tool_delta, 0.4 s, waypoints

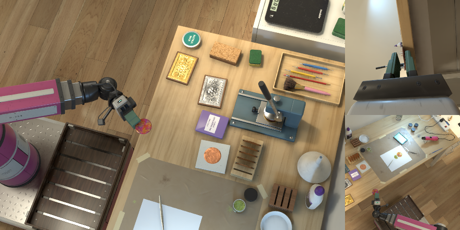R -279 1682 642, 62 0 -78, 0 100 0, 16. Camera 1685, -8 93 37, 100 8 0

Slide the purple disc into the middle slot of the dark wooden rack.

R500500507500500500500
